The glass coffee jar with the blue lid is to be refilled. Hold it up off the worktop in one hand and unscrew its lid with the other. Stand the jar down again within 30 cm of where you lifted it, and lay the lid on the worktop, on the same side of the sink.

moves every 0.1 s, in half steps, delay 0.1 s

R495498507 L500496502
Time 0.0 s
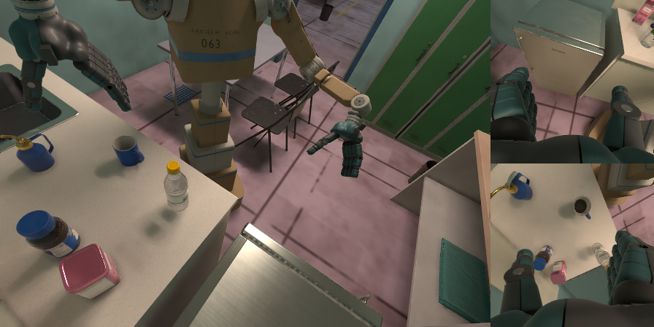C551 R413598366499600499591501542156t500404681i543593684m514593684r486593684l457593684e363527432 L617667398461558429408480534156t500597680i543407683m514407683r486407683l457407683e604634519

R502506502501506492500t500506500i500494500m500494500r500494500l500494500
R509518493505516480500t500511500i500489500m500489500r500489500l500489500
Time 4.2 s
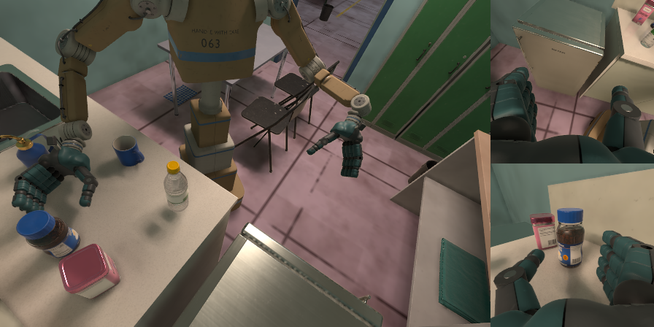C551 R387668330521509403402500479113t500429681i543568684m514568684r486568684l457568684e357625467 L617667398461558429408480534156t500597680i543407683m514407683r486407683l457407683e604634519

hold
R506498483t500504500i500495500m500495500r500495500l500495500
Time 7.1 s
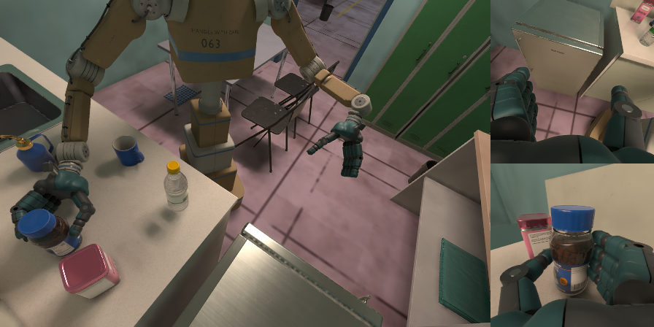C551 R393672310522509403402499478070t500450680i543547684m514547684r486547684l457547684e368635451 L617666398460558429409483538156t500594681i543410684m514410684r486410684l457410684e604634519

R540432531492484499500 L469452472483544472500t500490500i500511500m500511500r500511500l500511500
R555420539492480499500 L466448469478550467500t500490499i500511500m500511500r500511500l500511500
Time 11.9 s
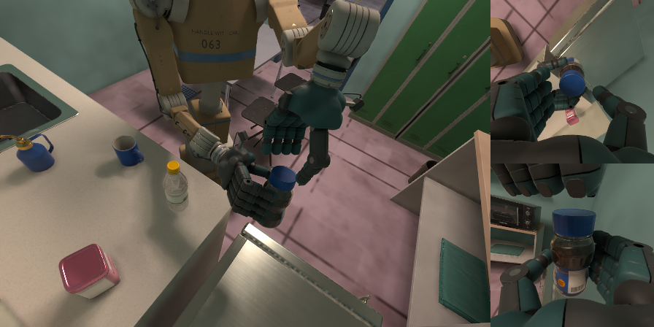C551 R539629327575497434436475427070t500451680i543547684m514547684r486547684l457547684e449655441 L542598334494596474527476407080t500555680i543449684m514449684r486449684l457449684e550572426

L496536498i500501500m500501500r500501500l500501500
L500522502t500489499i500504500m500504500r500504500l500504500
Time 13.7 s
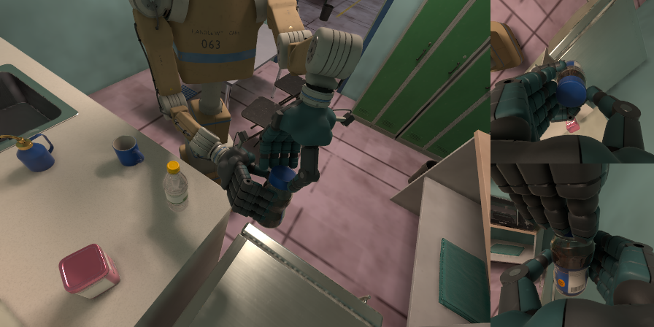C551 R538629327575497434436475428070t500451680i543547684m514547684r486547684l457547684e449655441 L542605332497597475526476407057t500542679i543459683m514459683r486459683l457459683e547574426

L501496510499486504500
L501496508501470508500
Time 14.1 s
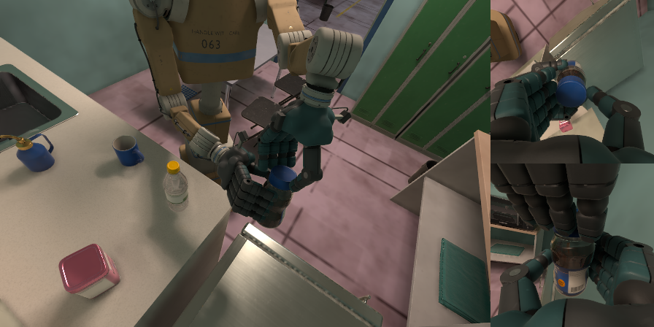C551 R538629327576497435436475427070t500451680i543547684m514547684r486547684l457547684e449655441 L542605332497597475542478412057t500542679i543459683m514459683r486459683l457459683e547574426

L501496510503406525500
R501494504500502500500 L503496510502394529500
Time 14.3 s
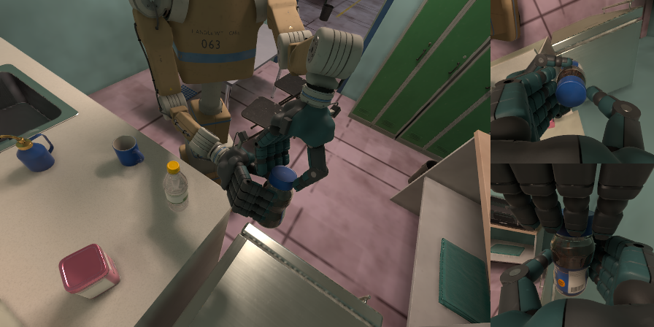C551 R538629327576497435436475427070t500451680i543547684m514547684r486547684l457547684e449655440 L542605332497597475568483428057t500542679i543459683m514459683r486459683l457459683e548574426

L503496508502388529500
L503496508502386529500
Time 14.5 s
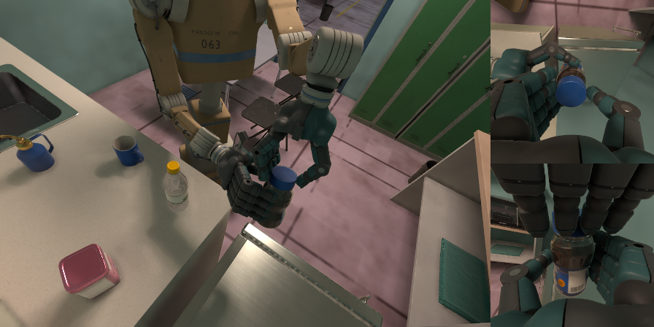C551 R539629327575497434436475428070t500451680i543547684m514547684r486547684l457547684e449655441 L542605332497597474592493462057t500542679i543459683m514459683r486459683l457459683e548575426

L501496508504386529500
L503496508504388529500
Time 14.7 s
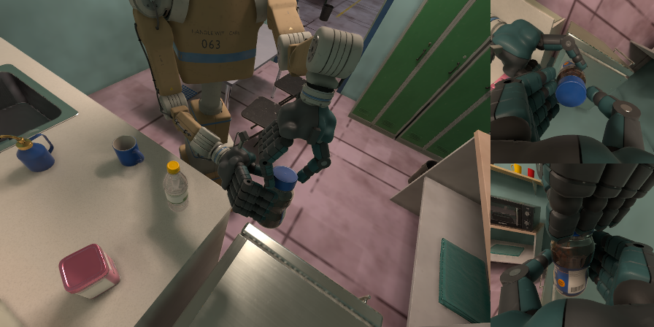C551 R539629327575497434435475428070t500451680i543547684m514547684r486547684l457547684e449655441 L542605332497597474600504503057t500542679i543459683m514459683r486459683l457459683e548575426

Rt500530494l500485497 L503494508502388529500
L503494508502386529500
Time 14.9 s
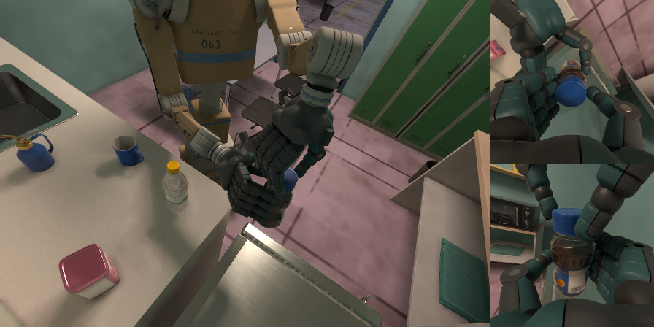C551 R539629327575497434435475428070t500451680i543547684m514547684r486547684l457547684e449655441 L542605332496597474589515543057t500542679i543459683m514459683r486459683l457459683e548575426

L503496508504386529500
L503494508504388529500
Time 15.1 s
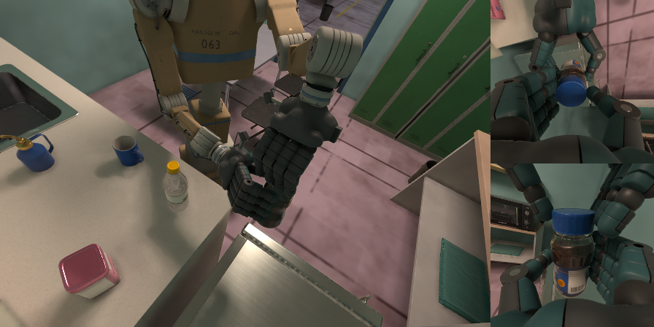C551 R539629327575498434436475428070t500451680i543547684m514547684r486547684l457547684e449655441 L542605332496596474562523575057t500542679i543459683m514459683r486459683l457459683e548576426

L505494509504386529500
L505496509504386529500
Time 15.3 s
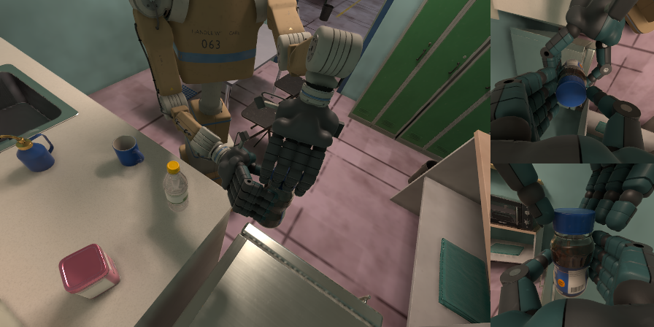C551 R539629327575498434436475428070t500451680i543547684m514547684r486547684l457547684e450655441 L541605332496597474523526594057t500542679i543459683m514459683r486459684l457459683e548575426

L505496511504386529500
L505496511504388529500
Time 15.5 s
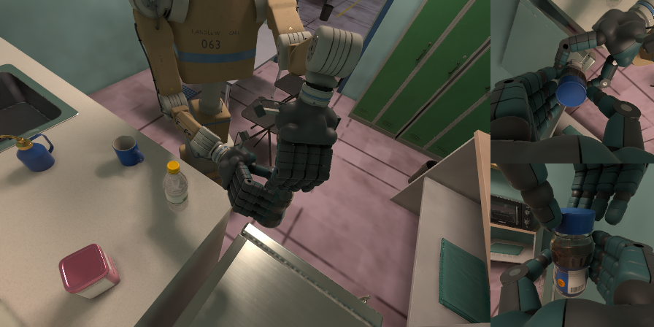C551 R539629327575498434436474428070t500450680i543546683m514547683r486546683l457546683e450655441 L541605332496597474479525595057t500542679i543459683m514459683r486459684l457459683e548575426

L505496509504388529500
L505496509504386529500
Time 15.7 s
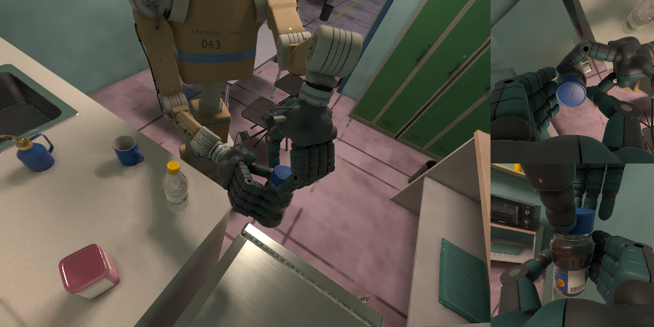C551 R539629327575498434436474428070t500450680i543546683m514546683r486546683l457546683e450655441 L541605332496596474440519578057t500542679i543459683m514459683r486459683l457459683e548575426

L505496511504386529500
L507496511505388527500
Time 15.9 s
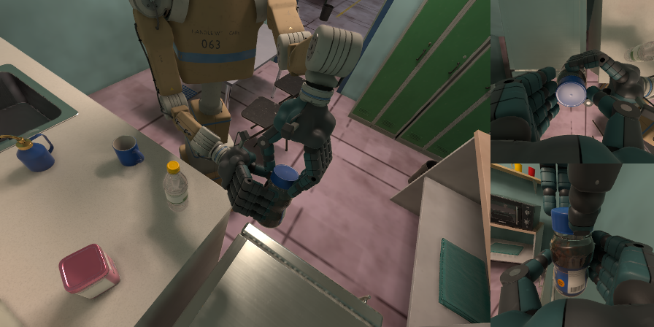C551 R539629327575497434436474428070t500450680i543546683m514546683r486546683l457546683e450655441 L541605332496596474412509546057t500542679i543459683m514459683r486459683l457459683e548575426

L507496511506388529500
L504492513506388529500
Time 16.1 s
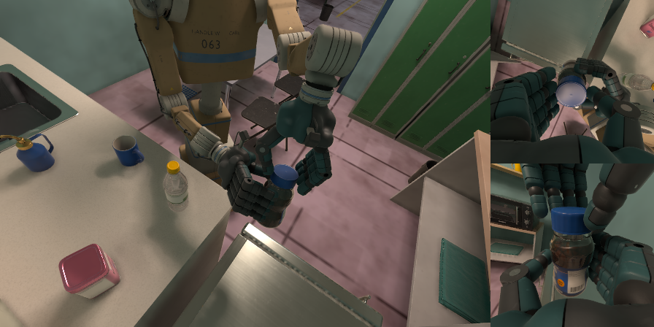C551 R539629327575497434436474428070t500450680i543546683m514546683r486546683l457546683e449655441 L541605332497596474400498506057t500542679i543459683m514459683r486459683l457459683e547575426

L504492513504388529500
L504490513505390527500
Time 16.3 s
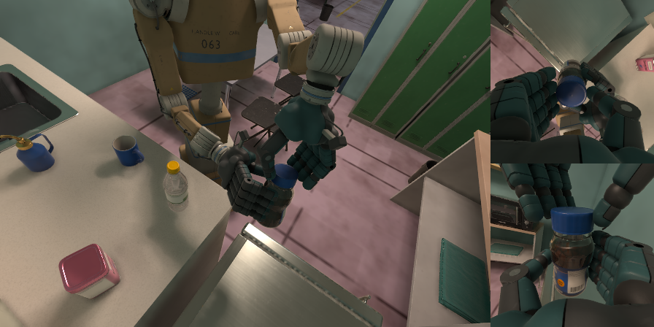C551 R539629327575497434436474428070t500450680i543546683m514546683r486546683l457546683e449655441 L542604332497596474407487465057t500542679i543459683m514459683r486459683l457459683e548574426

L502492512505406525500
L501492510504430519500
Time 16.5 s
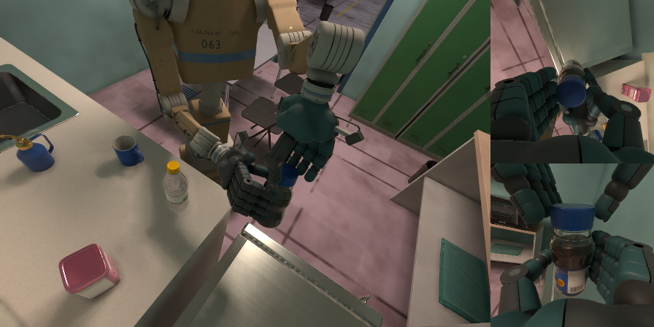C551 R539629327575497434436474428070t500450680i543546683m514546683r486546683l457546683e449655441 L542603332497596474430479432057t500542679i543459683m514459683r486459683l457459683e548575426

L503496510503460510500
hold
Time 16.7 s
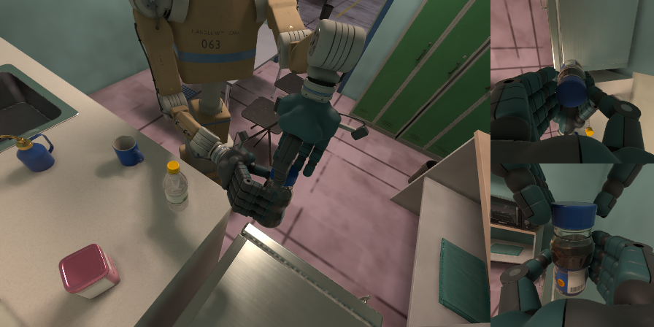C551 R538629327575497434436474428070t500450680i543546683m514546683r486546683l457546683e449655441 L542603332497596474448476418057t500542679i543459683m514459683r486459683l457459683e548574426

hold
hold
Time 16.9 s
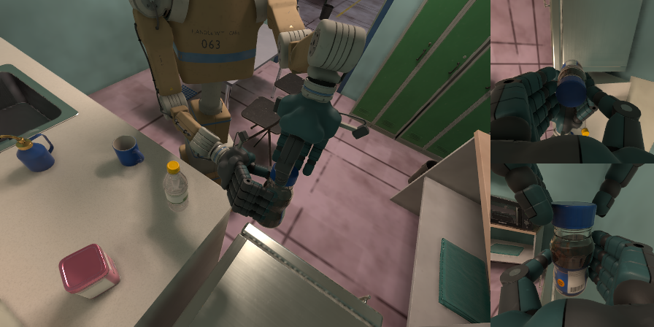C551 R538629327575497434436474428070t500450680i543546683m514546683r486546683l457546683e449655441 L542603332497597474451476416057t500542679i543459683m514459683r486459683l457459683e548574426

L500484514
L502470518
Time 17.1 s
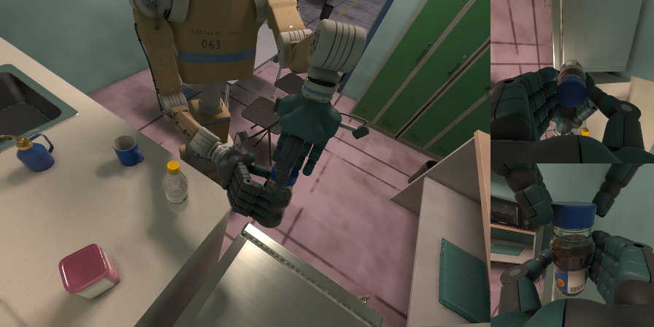C551 R538629327575497434436474428070t500450680i543546683m514546683r486546683l457546683e449655441 L542603332497597474450476416057t500542679i543459683m514459683r486459683l457459683e548574426

L503454523
R502492502502500500500 L503448523
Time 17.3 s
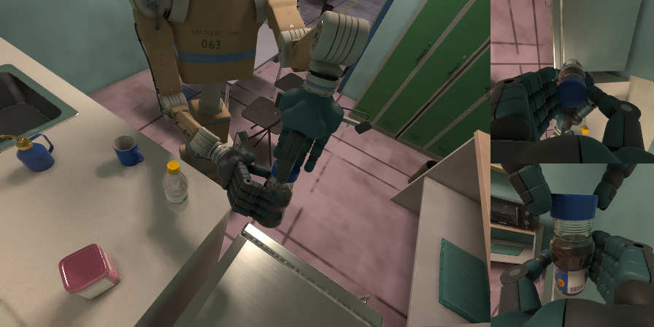C551 R538629327575497434436474428070t500450680i543546683m514546683r486546683l457546683e449655441 L542599334497597474450476416057t500542679i543459683m514459683r486459684l457459683e548573426

R506480499509498505500 L502454518
R509466491517496510500 L500472516500500500500
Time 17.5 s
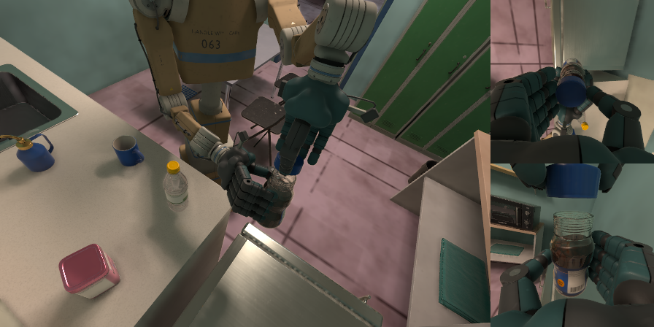C551 R539629327575498434436475427070t500450680i543546683m514546683r486546683l457546683e449655441 L542594335497596474450476417057t500542679i543459683m514459683r486459683l457459683e549570426

R497452473523496513500 L501484510
R481448457526496515500 L499496506500502502500
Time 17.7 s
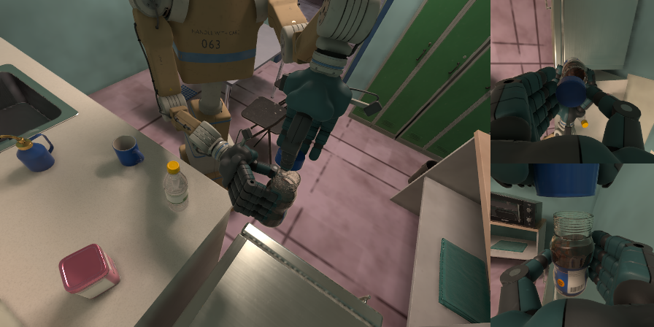C551 R540625325576506436438478425070t500450680i543546683m514546683r486546683l457546683e449653436 L542591336497596474450476417057t500542679i543459683m514459683r486459683l457459683e549569426

R455454444528494518500 L495510505501508510500
R431470437528492518500 L491524505499514520500
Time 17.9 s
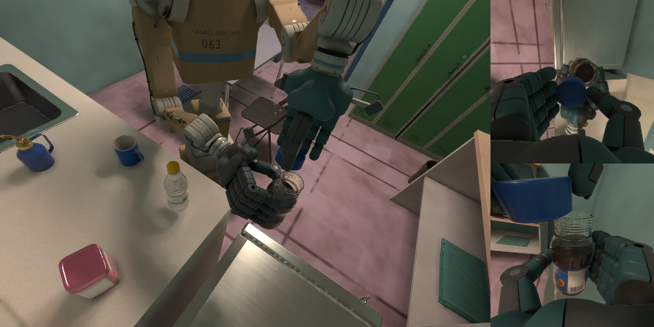C551 R537621319577518438441482422070t500450680i543546683m514546683r486546683l457546683e447649426 L542592336496596474450475417057t500542679i543459683m514459683r486459683l457459683e549568426

R411490440525488513500 L489534509498522528500
R402506449521486509500 L484542516498528534500
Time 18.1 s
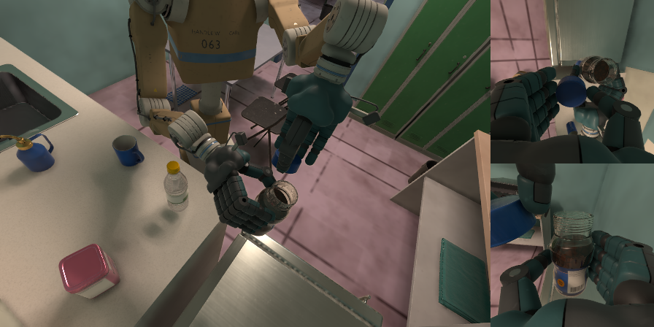C551 R529619312577529443444487418070t500450680i543546683m514546683r486546683l457546683e439642413 L541595335486596474447471421057t500542679i543459683m514459683r486459683l457459683e551571426

R396520464518488500500 L483548526497532540500
R394526474515490492500 L482552534494534544500
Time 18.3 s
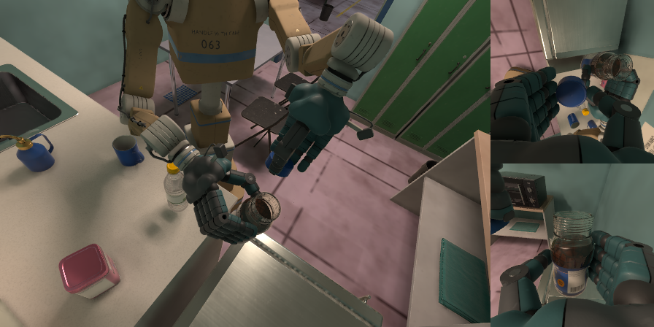C551 R518621306579535450449493414070t500450680i543546683m514546683r486546683l457546683e428635405 L538600336471593476443463427057t500542679i543459683m514459683r486459683l457459683e555576427

R393536486512494485500 L481552542494534544500
R392536494510498481500 L480552548494534544500
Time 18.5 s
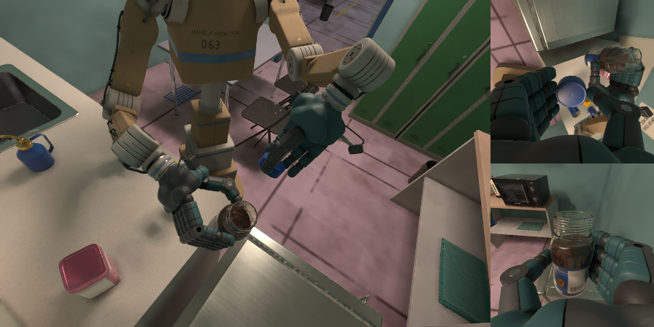C551 R506625303582535455452499412070t500450680i543546683m514546683r486546683l457546683e417632403 L536606339454586478441452435057t500542679i543459683m514459683r486459683l457459683e560583429

R395544505509500479500 L479552552492534543500
R399548513507500479500 L481554556490532543500
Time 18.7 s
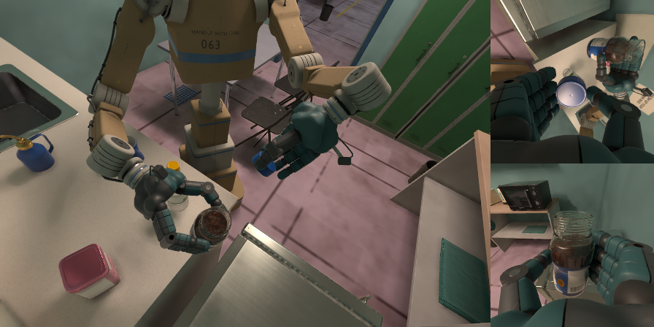C551 R494630302585531457453506412070t500450680i543546683m514546683r486546683l457546683e407631405 L533612344439578483441441444057t500542679i543459683m514459683r486459684l457459683e564591432

R406558526503498480500 L480554558488530543500
R413562533500494484500 L478554560486528545500
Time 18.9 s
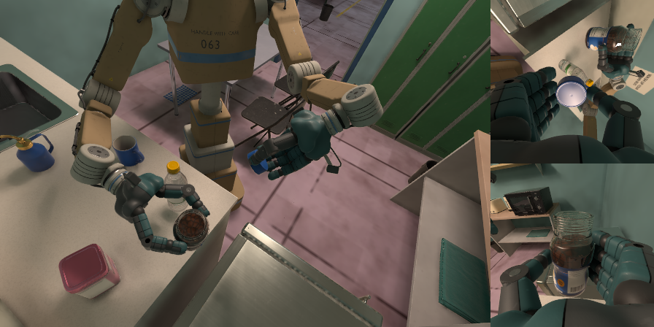C551 R483636303587525458454512412070t500450680i543546683m514546683r486546683l457546683e399631409 L531618349426566487445430454057t500542679i543459683m514459683r486459683l457459683e567600435

R421568536495492489500 L478552562484524544500
R427570537491490495500 L480552562484520544500
